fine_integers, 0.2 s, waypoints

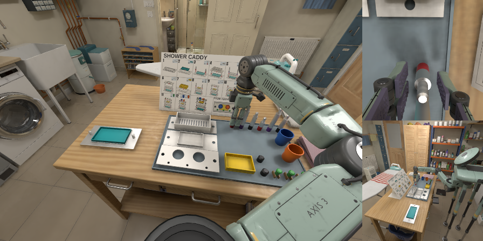R 752 -164 60, 0 0 -100, 100 -1 0, 36. Base. Head 8 42. Camera 239 12 493, 73 10 -68, 14 -99 0
75246,-16384,5991,-22284,-22121,25,3607,0,0,0,1409,7411

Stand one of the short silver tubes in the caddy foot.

75239,-16466,5820,-22292,-22127,-3,1166,-27,-24,-2,1420,7405
